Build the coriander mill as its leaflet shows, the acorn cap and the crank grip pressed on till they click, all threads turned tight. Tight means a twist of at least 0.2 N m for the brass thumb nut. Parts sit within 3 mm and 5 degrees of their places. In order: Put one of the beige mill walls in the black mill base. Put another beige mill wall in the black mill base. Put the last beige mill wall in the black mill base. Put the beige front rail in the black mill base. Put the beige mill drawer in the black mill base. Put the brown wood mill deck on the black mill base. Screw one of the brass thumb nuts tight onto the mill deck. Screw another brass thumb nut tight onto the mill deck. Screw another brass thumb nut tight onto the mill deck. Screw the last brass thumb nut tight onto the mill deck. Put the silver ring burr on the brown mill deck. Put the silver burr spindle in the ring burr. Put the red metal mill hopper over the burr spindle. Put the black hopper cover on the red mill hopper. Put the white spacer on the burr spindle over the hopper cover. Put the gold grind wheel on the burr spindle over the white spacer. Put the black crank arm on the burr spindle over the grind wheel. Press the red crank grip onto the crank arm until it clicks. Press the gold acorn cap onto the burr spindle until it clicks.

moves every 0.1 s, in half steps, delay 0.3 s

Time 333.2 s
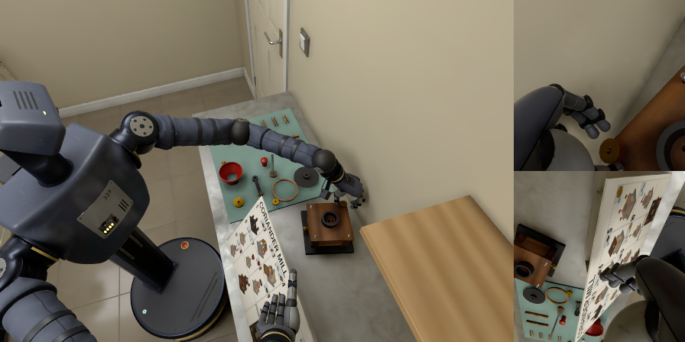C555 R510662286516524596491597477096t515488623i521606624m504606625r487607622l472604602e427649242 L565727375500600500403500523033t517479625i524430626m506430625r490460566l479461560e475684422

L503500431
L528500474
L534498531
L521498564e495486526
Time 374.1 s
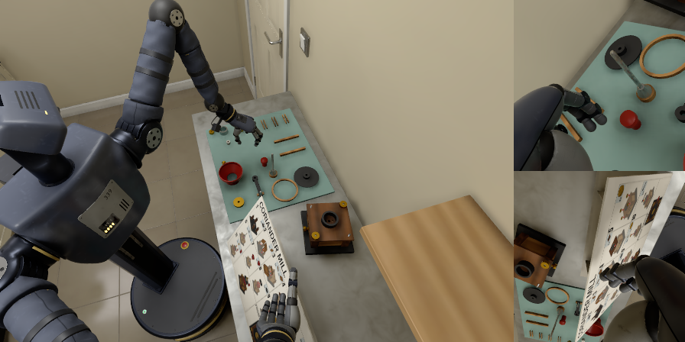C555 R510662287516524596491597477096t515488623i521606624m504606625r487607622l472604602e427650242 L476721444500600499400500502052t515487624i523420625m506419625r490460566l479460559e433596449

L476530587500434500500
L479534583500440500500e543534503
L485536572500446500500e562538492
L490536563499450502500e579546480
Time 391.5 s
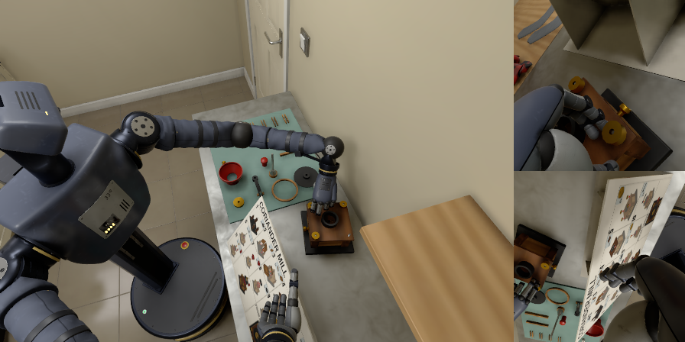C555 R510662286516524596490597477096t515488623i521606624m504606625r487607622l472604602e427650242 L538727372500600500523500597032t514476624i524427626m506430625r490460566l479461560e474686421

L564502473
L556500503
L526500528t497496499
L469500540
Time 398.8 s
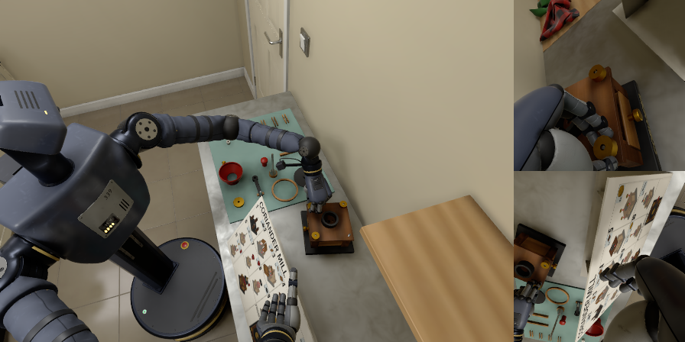C555 R510662287516524596491597477096t515488623i521606624m504606625r487607622l472604602e427649242 L535727370500600500475500597016t516472624i524440626m507441625r490460559l479461554e464691434

L497500500500536500500t501466486i496522490m499513493
L497500500502536501500t500466486r500499499l500499499
L499498502502538501500i494520491r500498499l500499499
L499498502501538498500t499467486
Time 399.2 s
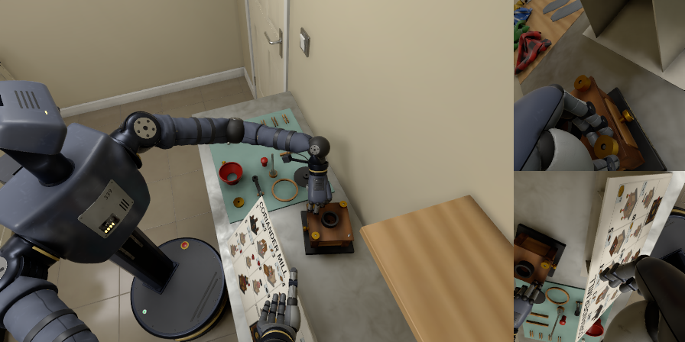C555 R510662287516524596491597477096t515488623i521606624m504606625r487607622l472604602e427650242 L535727370500600499503501600016t518472624i526440626m507442624r490459557l479460552e469689428

L499498502501534498500
L499498502500532500500
L499500502500532500500t494468486i496523490m500512494
L497498500500530500500
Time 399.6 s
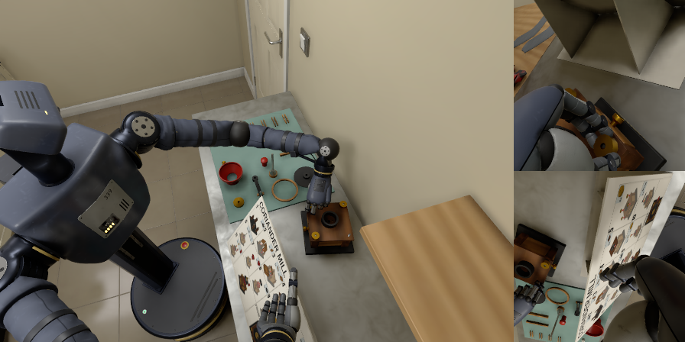C555 R510662287516524596491597477096t515488623i521606624m504606625r487607622l472604602e427650242 L535727370500600500530500595014t520470624i524439626m505443624r490457556l478459551e473687422

L496498502500526500500t491469487m500510495
L496498502500524500500t490469486i493520491
L496498502501522498500
L496498502501520498500
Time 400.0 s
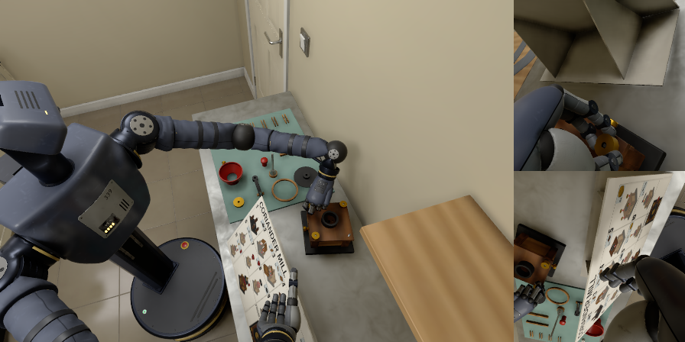C555 R510662287516524596491597477096t515488623i521606624m504606625r487607622l472604602e427649242 L535728370500600499550501586012t523470624i528441626m505445624r490457556l478458551e477684415

L497498500500520500500
L499498502502520501500
L499498502502520501500t491469487i491519492m500512494
L499498502501518498500
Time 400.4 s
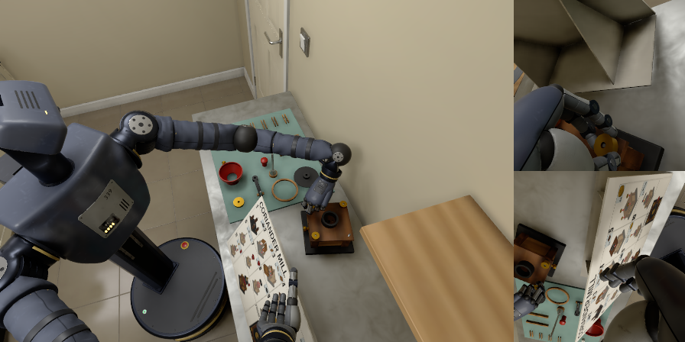C555 R510662287516524596491597477096t515488623i521606624m504606625r487607622l472604602e427649242 L535728370500600499563500578012t520470624i529442625m505443624r490457556l478458551e479682411

L499498502501512498500
L499498502500506500500t490470486i493522490
hold
hold
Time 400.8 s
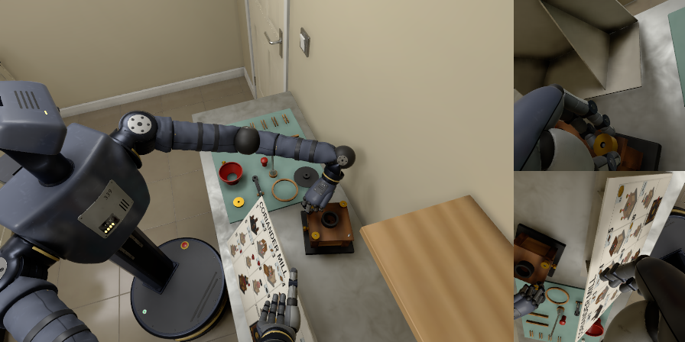C555 R510662287516524596491597477096t515488623i521606624m504606625r487607622l472604602e427649242 L535727370500600500572500569013t520469624i526440626m504443624r490457556l478458551e481679407

Lt496478492i500520493m502511495
Lt497492498i502508498m501503499
Lt500501500i501500500m500499500
Lt499502500i499498500m499497500
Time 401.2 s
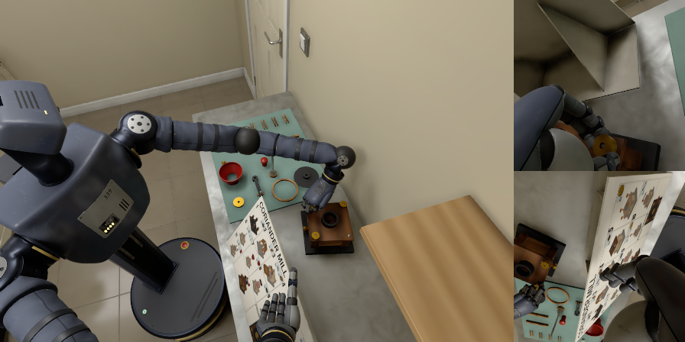C555 R510662287516524596491597477096t515488623i521606624m504606625r487607622l472604602e427650242 L535727370500600500573500568014t519469624i520438626m503443624r490457556l478458551e482679406

Lt498503500i499497500m499496500
Lt499503500i499497500m499495500
Lt497505500i500493499m501491500r500502504l500501504
Lt497503500i501495498m501490500l500501503
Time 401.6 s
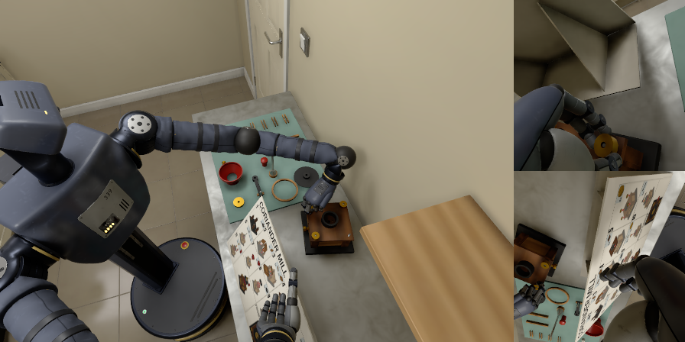C555 R510662287516524596491597477096t515488623i521606624m504606625r487607622l472604602e427649242 L535727370500600500573500568018t520472624i523435627m503441625r490457556l478458551e482678406

L498500499t496501500i501498499m503494500r500502507l501502506
Lr500500504l500500503
Li501501500r500500503l500500503
Li501501500r500500502l500500502
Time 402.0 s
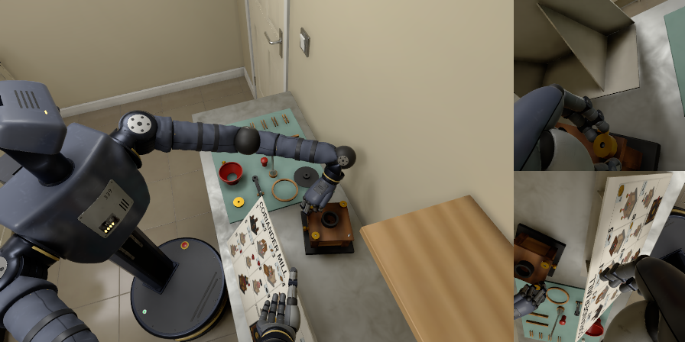C555 R510662287516524596491597477096t515488623i521606624m504606625r487607622l472604602e427649242 L535727370500600500573500568030t517476624i523430625m504431625r490459559l478460554e482678406

L500498500r500500502
Lr500500502
Lr500500502l501500501
hold
Lr500501501
L500500500500492500500t500501500i500499500l500501501
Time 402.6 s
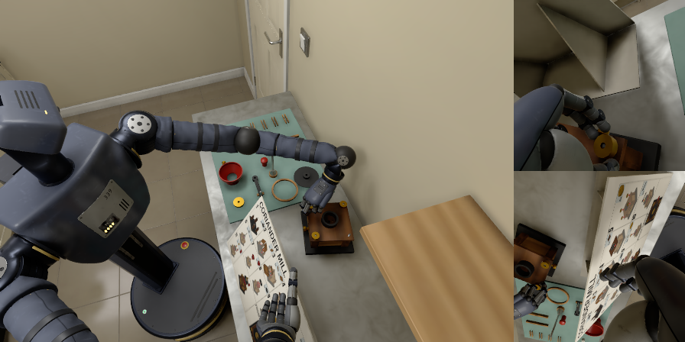C555 R510662287516524596491597477096t515488623i521606624m504606625r487607622l472604602e427649242 L535727370500600500573500568029t515475624i524431625m506431625r490459565l478460558e482678406

L499502502500456500500
L499502502501416498500
L498500503500398500500e441548603
L498498503498394499500
L502498501498392499500m501499501
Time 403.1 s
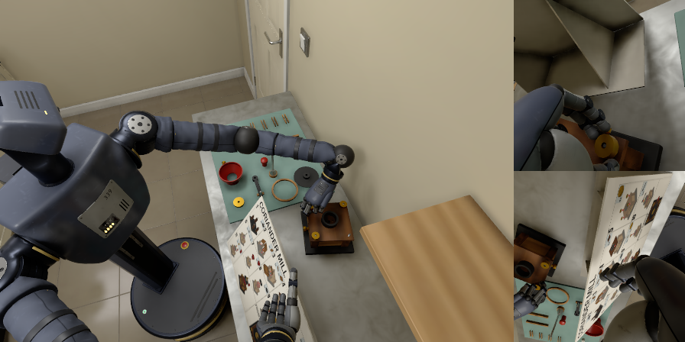C555 R510662286516524596491597477096t515488623i521606624m504606625r487607622l472604602e427649242 L535727370500600500563500578030t515476624i524431625m506431625r490460566l479461559e480681410

L508498496497398498500
L514496495496436495500i496502499
L520496500496474495500i495499500
L508506499i498499500
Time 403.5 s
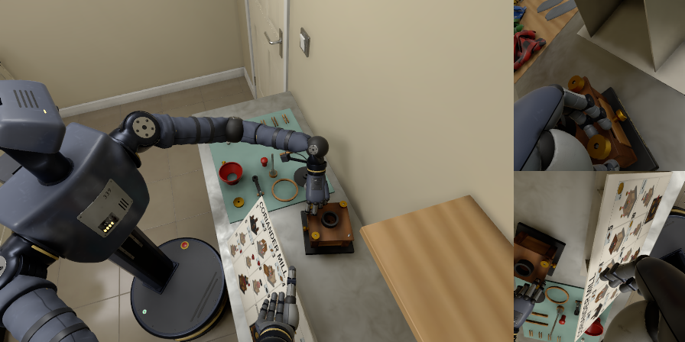C555 R509661287516524596491597477096t515488623i521606624m504606625r487607622l472604602e428650242 L533728371499600502491498600031t515476624i527429626m506431625r490460566l478461560e467690431

Li500499500
hold
hold
L497500500
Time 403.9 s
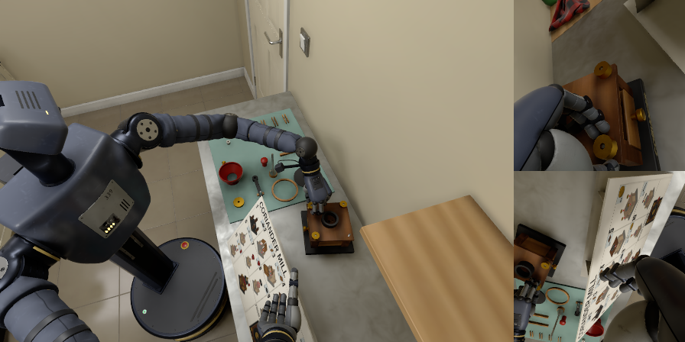C555 R511662287516524596490597477096t515488623i521606624m504606625r487607622l472604602e427650242 L535728370500600500463500593031t515476624i523431625m507430625r490460566l478461560e463691436

L499500502502500501500
L499500502
hold
hold
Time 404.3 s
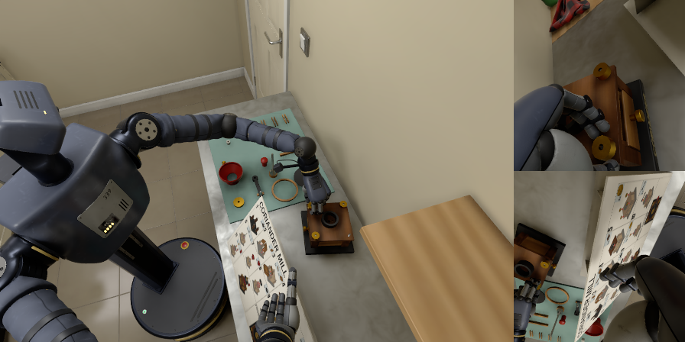C555 R510662287516524596491597477096t515488623i521606624m504606625r487607622l472604602e427650242 L534727370501600500463501593031t515476624i523430625m507430626r490460566l478461560e463691436

hold
L501500498t500496500i500504500m500506499
hold
hold
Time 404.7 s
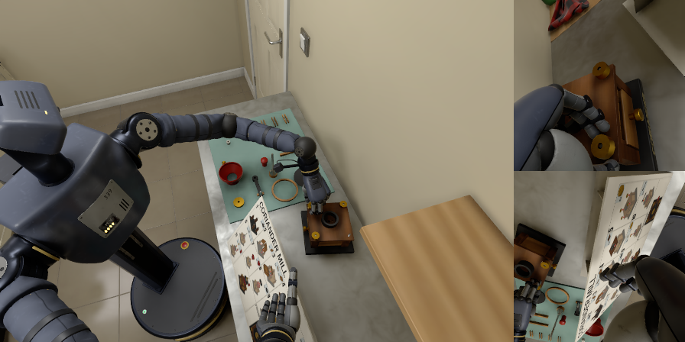C555 R510662287516524596491597477096t515488623i521606624m504606625r487607622l472604602e427650242 L534727371500600500463500593031t515476624i523430625m507430626r490460566l478461560e463691436

L500498500t500497500i500504500m500505500
Lt499497500m500499500
Li500504500
L500500500t500501500i500504500
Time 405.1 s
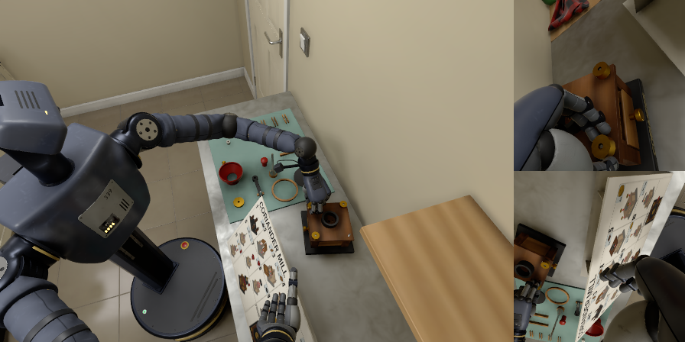C555 R510662287516524596491597477096t515488623i521606624m504606625r487607622l472604602e427650242 L534727371500600500463500593023t516473624i523434625m507435625r490460566l478461560e463691436

Lt501494498i500502499m499505499
Lt502480494i499508497m499511497r500500498l501499498
Lt502475491i498510496m499513495r500500497
Lt502480493i499509497m500509496l501499497
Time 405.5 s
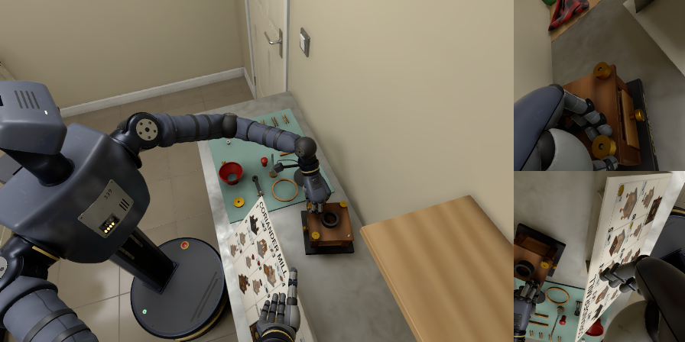C555 R510662287516524596491597477096t515488623i521606624m504606625r487607622l472604602e427650242 L535727370500600500463500593022t515472624i524437626m507434625r490460566l478461560e463691436

Lt502477492i498510497m500510496r500500497l501500497
Lt503476491i498511496m500511495r500500497
L500498500500504500500t502478492i498510497m499511496l500500498
L500498500500516500500r500500497l500500498
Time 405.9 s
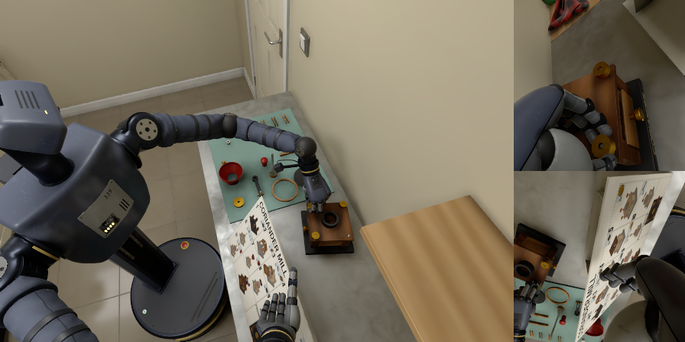C555 R510662287516524596491597477096t515488623i521606624m504606625r487607622l472604602e427650242 L534727371500600500463500593017t515469624i524438625m506437625r490460563l479460557e463691436

L501498498500528500500l500500498
L500500497500536500500
L498500499500538500500t501477491i498511496r500499498l500499498
L498498499500536500500t500473490i498512496m500511495
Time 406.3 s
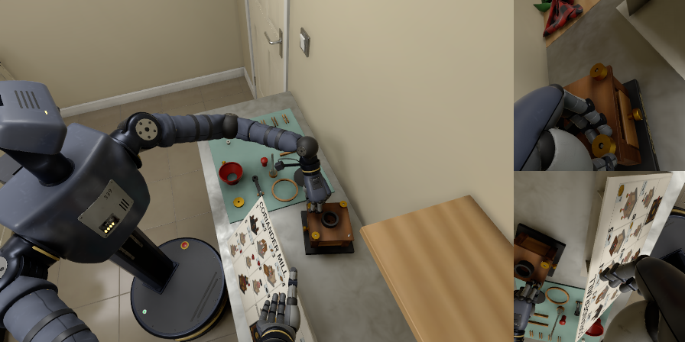C555 R510662287516524596491597477096t515488623i521606624m504606625r487607622l472604602e427650242 L535727371500600500471500596016t516469624i524438625m505437625r490460560l479460554e463691435

L498498499500536500500t499471488i498514495m501513494r500499498
L498498499500536500500t497469486i498515494m501514493r500499498l500499499
L497498498500534500500
L498498499500532500500t494470486r499499499l500499499
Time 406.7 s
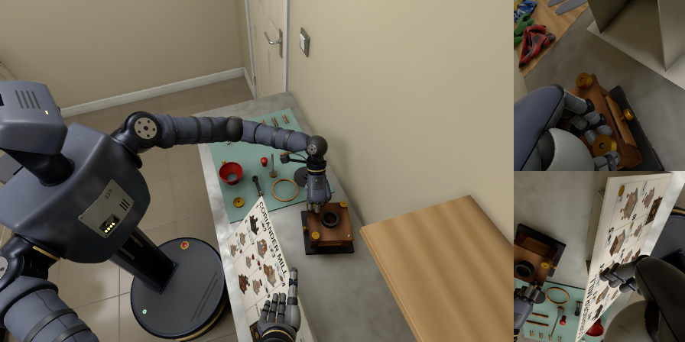C555 R510662287516524596491597477096t515488623i521606624m504606625r487607622l472604602e427650242 L535727371501600500498500600015t520468624i523438625m505438624r490459558l479459552e467690430

L498498499500532500500
L498498499500530500500
L498498499502528501500t491471487m499512495r500498500
L498498499502526501500
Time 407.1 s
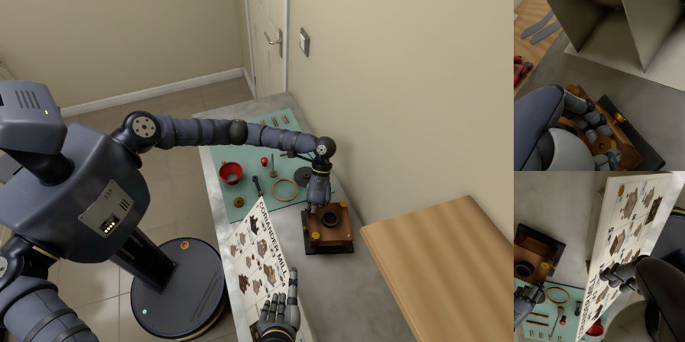C555 R510662287516524596491597477096t515488623i521606624m504606625r487607622l472604602e427650242 L535727371500600499523501597014t522468623i524439624m507439624r490458556l478458551e472688424

L500498500500522500500t489471487m499512494
L501498498500518500500
L501498498501516498500t488473487i498512495m501513493
L501498498501512498500
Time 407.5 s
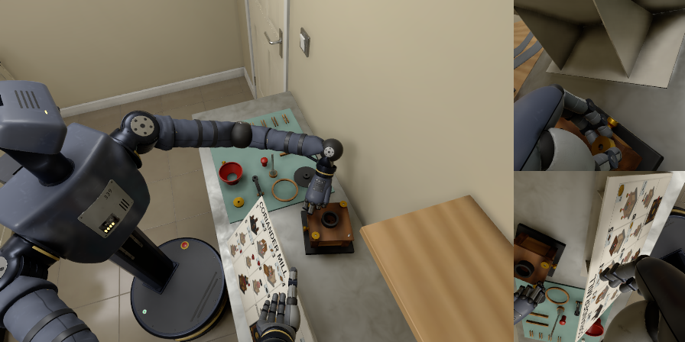C555 R510662287516524596491597477096t515488623i521606624m504606625r487607622l472604602e427650242 L534727371500600500542500591012t523466623i524440624m505439624r490457556l478458551e475685419

Lt486473487i498512496m501514494
L501498498500502500500
Lt484473487i497511496m500514494
hold
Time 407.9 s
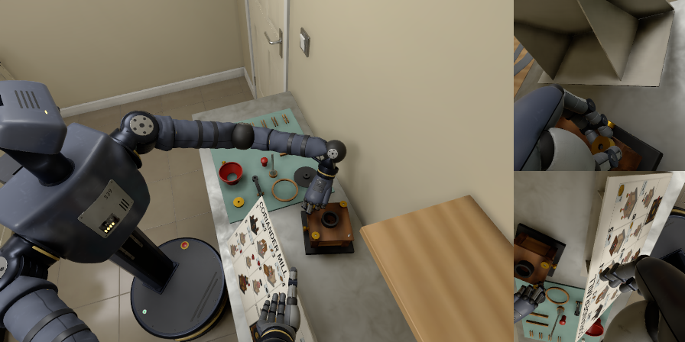C555 R510662287516524596491597477096t515488623i521606624m504606625r487607622l472604602e427650242 L534727371500600500550500586011t524466623i524441624m506439624r490457556l478458551e477684416

hold
Le500508490
Lt487474488i498510496
Lt494488496i499505498m500507497e499508489
Lt500501500i500499500m500500501
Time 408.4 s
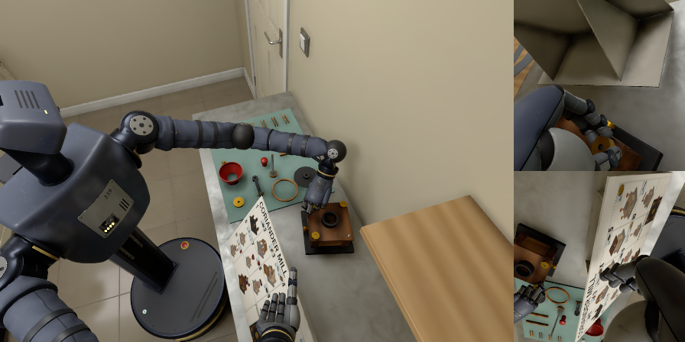C555 R510662287516524596491597477096t515488623i521606624m504606625r487607622l472604602e427650242 L534727371500600499550500586011t524466623i524441624m506439624r490457556l478458551e477684416

Lt500502500i500499500m500498500
Lt499503500i500498500m500497500
Lt498503500i500497500m500496500
Lt495510500i500490500m500490500r500502502l500501502
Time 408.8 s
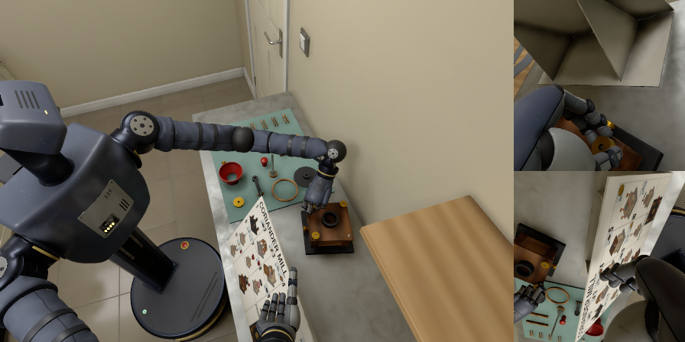C555 R510662287516524596491597477096t515488623i521606624m504606625r487607622l472604602e427649242 L534727371500600499550501586012t525466623i524440624m505439624r490457556l478458551e477686414

Lt491520501i500480501m501484501r500501503l500501503
Lt490521501i500484501r500502506l501503504
Lt494511500r500500504l501501505
Lt497502500r500501503
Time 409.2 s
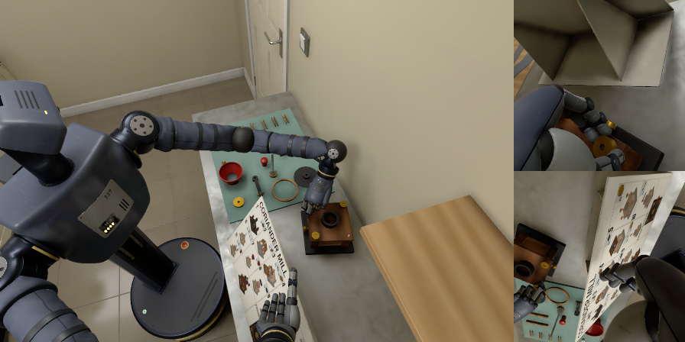C555 R510662287516524596491597477096t515488623i521606624m504606625r487607622l472604602e427650242 L535727371500600499551500586022t524471623i524435624m505433625r490457557l478458551e477686414

Lr500500502l500500503
Lr500500502
Lr500500502l500500502
Lr500500502
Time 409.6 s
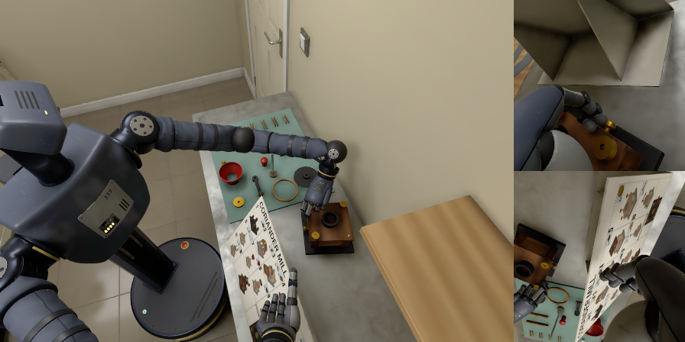C555 R510662287516524596491597477096t515488623i521606624m504606625r487607622l472604602e427650242 L535727370500600500551500586054t515489624i524419625m506420625r490458562l479460557e477686414

L499484502500498500500
L501464506500496500500r500501501
L502450527500480500500r500501501
L502450557500458500500
L496462578500442500500
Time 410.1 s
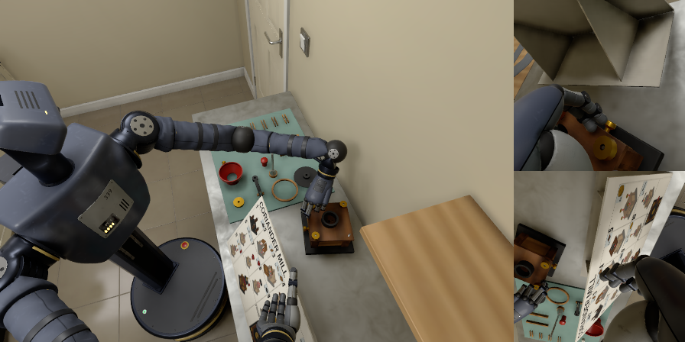C555 R510662287516524596491597477096t515488623i521606624m504606625r487607622l472604602e427650242 L535726371500600500550500586053t515487624i524419625m506420625r490459565l478460559e477685414

L491476584500434500500
L486486583500432500500
L482492579500434500500
L476496577499434502500
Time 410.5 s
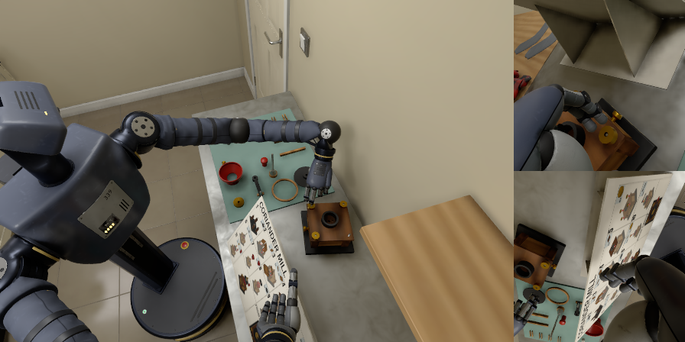C555 R510662286516524596491597477096t515488623i521606624m504606625r487607622l472604602e427650242 L535716381501600500524500597053t515487624i524419625m506420625r490460566l478460559e472685427

L473498578499434502500
L470500575500436500500e414480575
L466504567500440500500e415486561
L464508563500440500500e419502543
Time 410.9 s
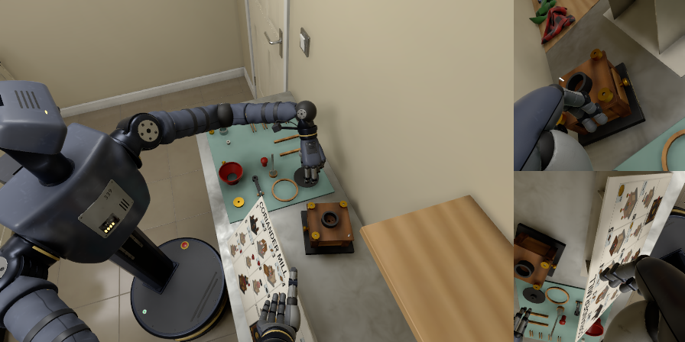C555 R510662287516524596491597477096t515488623i521606624m504606625r487607622l472604602e427650242 L531714399500600500473500596053t515487624i524419625m506420625r490460566l478460559e456686448

L460508565502438501500e418524525
L455508571500434503500
L448512574500432503500
L444514573502432501500
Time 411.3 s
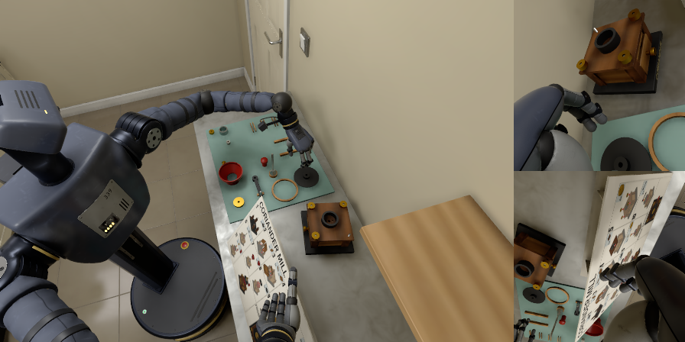C555 R510662287516524596491597477096t515488623i521606624m504606625r487607622l472604602e427650242 L524714414501600500432501574053t515487624i524419625m506420625r490460566l478460559e437683461

L441514570502432501500
L439516569500432503500
L436518567502432504500
L432518566502432504500
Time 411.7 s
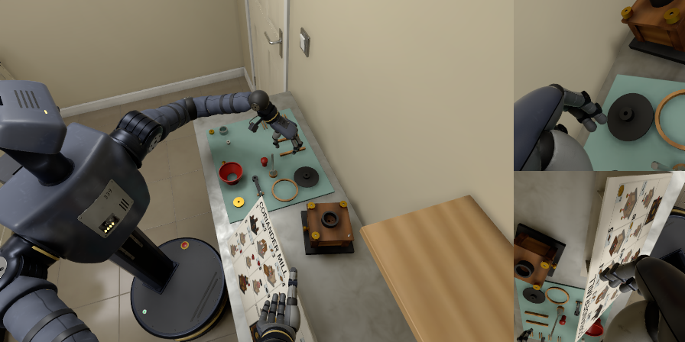C555 R510662287516524596491597477096t515488623i521606624m504606625r487607622l472604602e427649242 L513716430501600500405501531053t515487624i524419625m506420625r490460566l478460559e419693462

L427518565500432503500
L424520563500434503500
L420522562500434503500
L416524559499432504500
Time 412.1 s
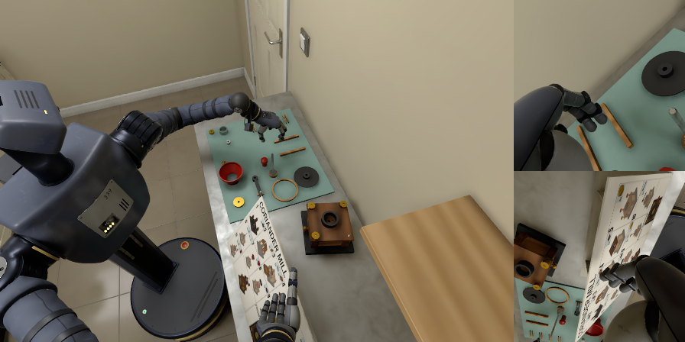C555 R510662287516524596491597477096t515488623i521606624m504606625r487607622l472604602e427649242 L500719445501600500402501481053t515487624i524419625m506420625r490460566l478460559e403701457

L410526557499432504500
L408528558500432503500e449522461
L404530555500432503500e452518461
L400530554498432503500e457518457
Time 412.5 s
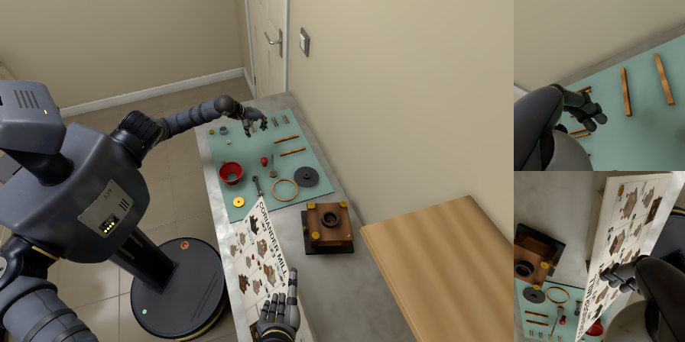C555 R510662287516524596491597477096t515488623i521606624m504606625r487607622l472604602e427649242 L483722459501600500424501435053t515487624i524419625m506420625r490460566l478460559e390708450

L394532552498432503500e460518454
L391536550498432503500e461518452
L389540546498434503500e462516451
L393542541499440504500e467514452
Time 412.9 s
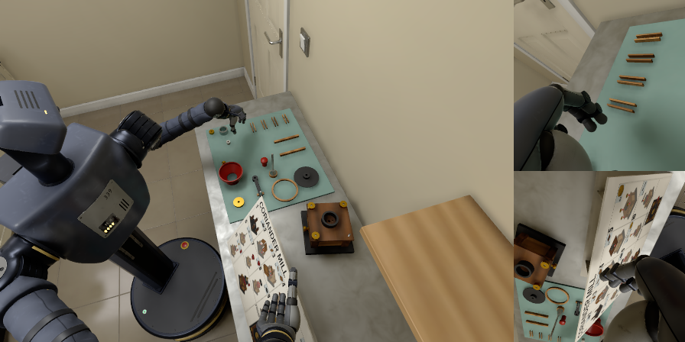C555 R510662287516524596491597477096t515488623i521606624m504606625r487607622l472604602e427649242 L462727471501600500465501406053t515487624i524419625m506420625r490460566l478460559e379712441

L410544529499452504500e475512458
L435542518498466503500e483510467
L464538508498482503500e491508475
L486530502499492502500e497504485
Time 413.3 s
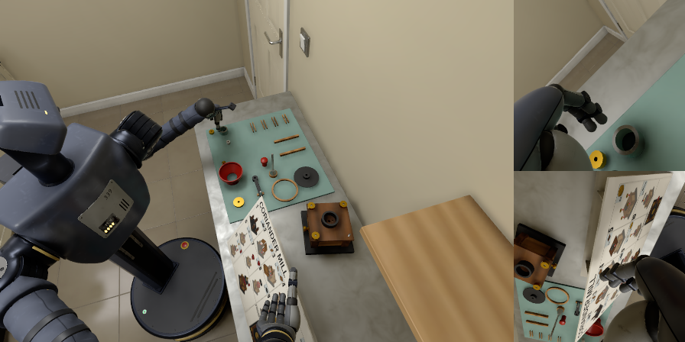C555 R510662287516524596491597477096t515488623i521606624m504606625r487607622l472604602e427650242 L439734482501600500513500401053t515487624i524419625m506420625r490460566l478460559e371715430

hold
L500506497
hold
hold
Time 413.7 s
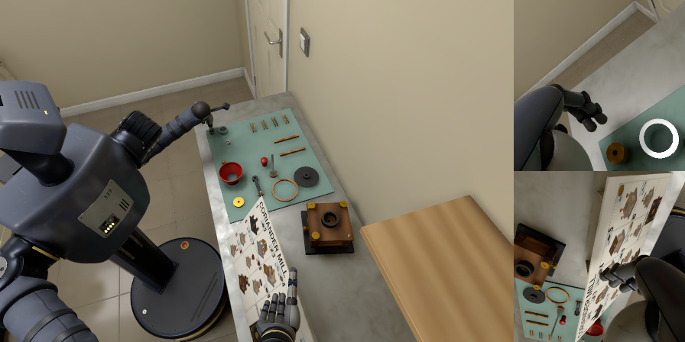C555 R510662287516524596491597477096t515488623i521606624m504606625r487607622l472604602e427649242 L430741485500600500529500404053t515487624i524419625m506420625r490460566l478460559e368716425

hold
hold
L503502500
L504502498
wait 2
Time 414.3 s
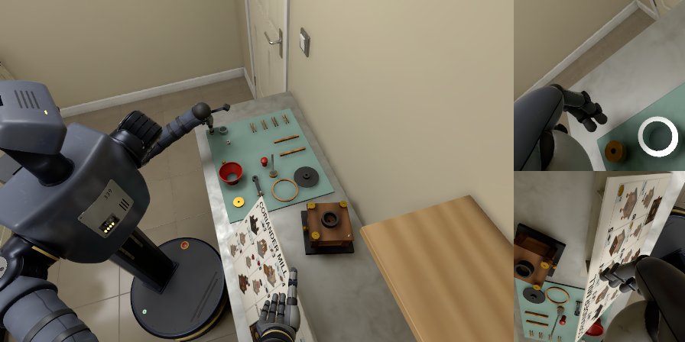C555 R510662287516524596491597477096t515488623i521606624m504606625r487607622l472604602e427650242 L430742485500600500530500404053t515487624i524419625m506420625r490460566l478460559e368716425

hold
L497510500t500495500i500505500m500505500
L494520501
L494524501501500498500t500495500i500505500m500505500
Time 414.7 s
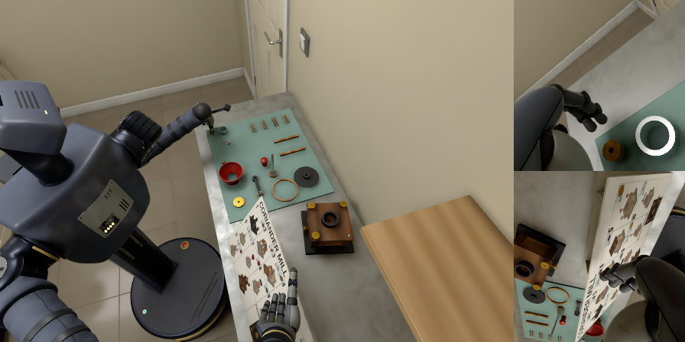C555 R510662287516524596491597477096t515488623i521606624m504606625r487607622l472604602e427650242 L430742485500600499530500404053t515487624i524419625m506420625r490460566l478460559e368716425

L498522499t500496500i500505500m500505500
L500518500t500496500i500505500m500505500
L500514500i500505500m500505500
Lt500496500i500505500m500505500
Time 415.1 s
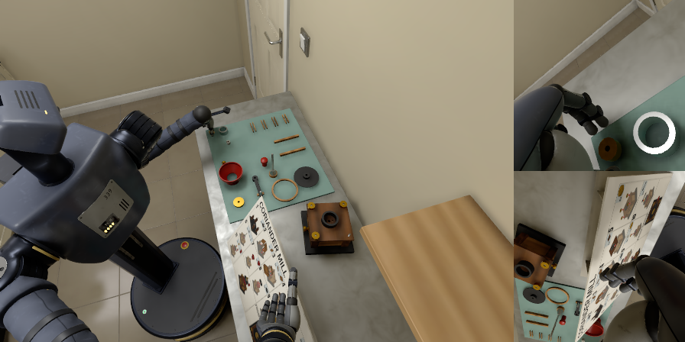C555 R510662287516524596491597477096t515488623i521606624m504606625r487607622l472604602e427650242 L429746485500600500530500404043t515483624i524424625m506425625r490460566l478460559e367717423

Lt500496500i500505500m500505500
Lt500496500i500505500m500505500
Lt500496500i500505500m500505500
Lt500496500i500505500m500505500
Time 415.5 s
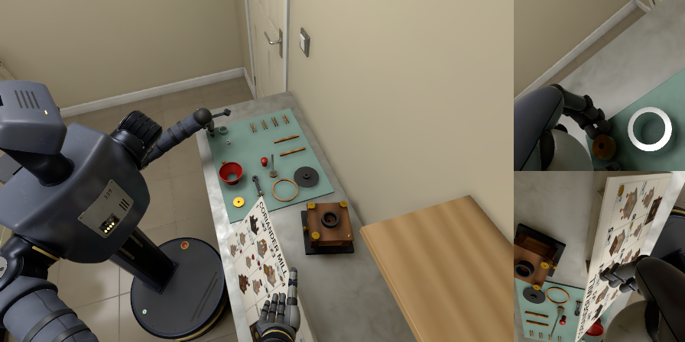C555 R510662287516524596491597477096t515488623i521606624m504606625r487607622l472604602e427650242 L429749485501600500530500404033t515478624i524431625m506431626r490460566l478460559e367717421

Lt500496500i500505500m500505500
Lt500496500i500505500m500506500
L500500500t499500500i500506500m500501500
Lt500498500i500501500m500502499
